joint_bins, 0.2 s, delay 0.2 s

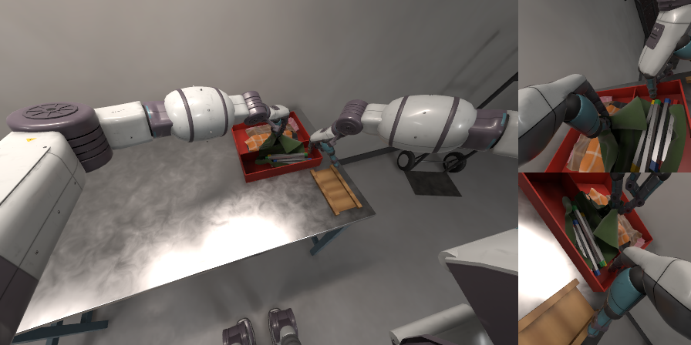R joints 84 73 -89 109 60 -54 21, 604 -417 54, -20 -24 -95, 89 35 -28, 85, tips 22 -14 152, 22 129 153, 8 54 93. L joints 97 12 -100 83 52 -33 38, 744 -262 114, 11 -16 -98, -59 78 -20, 0, tips 20 -48 151, 25 -66 153, 8 -56 79. Torso joints 512. Base. Head -14 54. Camera 164 -18 673, 56 -14 -81, -25 -97 0

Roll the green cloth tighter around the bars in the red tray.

128 128 128 128 127 128 129 182 128 128 128 128 128 128 128 128 128 128 128 128 128 128 128 128 0 128 128 128 128 128 128 128 128 128 128 128 128 128 128 128
